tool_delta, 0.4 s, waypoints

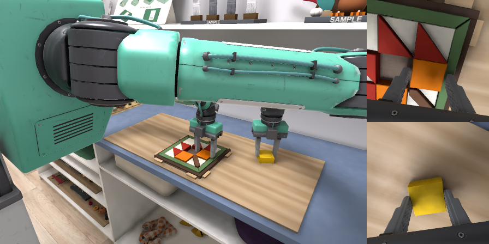R 292 446 709, 0 100 0, 99 0 -11, 50. L 70 440 718, -1 100 0, 78 1 -63, 56. Base. Camera 484, -1 41 91, 100 2 0

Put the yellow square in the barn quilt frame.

R500500500500500500491 L508494455 B500500500
